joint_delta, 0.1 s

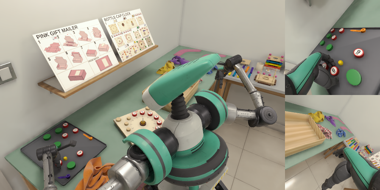R joints 125 138 -67 125 -101 96 -151, 223 -587 207, 1 2 -100, 65 -76 -1, 96, tips 15 -12 123, 21 106 124, 4 106 125, -13 107 122, -28 104 102. L joints 98 99 -89 115 86 -46 6, 491 413 20, 0 -2 -100, -98 20 0, 37, tips 15 -21 124, 24 -73 125, 7 -73 126, -10 -40 66, -21 -39 60. Torso joints 131. Base. Camera -239 528 824, 61 -57 -55, -68 -73 1

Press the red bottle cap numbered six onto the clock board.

Rt500500500 L500500500500500500500491t500496500i500505500m500506500r500500500l500500500
